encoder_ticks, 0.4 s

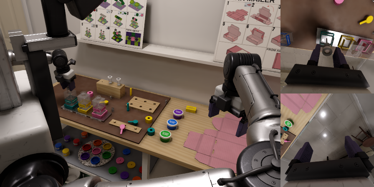R joints 108 36 -94 89 105 -97 54, 560 -187 327, 0 0 -100, 0 -100 0, 94. L joints 81 113 -90 120 83 -75 44, 270 596 146, 13 9 -99, 58 -82 0, 39. Torso joints 343. Base. Camera 70 -513 728, 44 74 -51, 87 -50 1
3280,2457,984,3063,3239,940,2660,94,2975,3330,1020,3414,2988,1196,2548,39,343,0,0,2048

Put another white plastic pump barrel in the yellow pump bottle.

3281,2456,984,3061,3240,938,2660,94,2983,3322,1061,3405,3010,1154,2541,52,341,0,0,2048
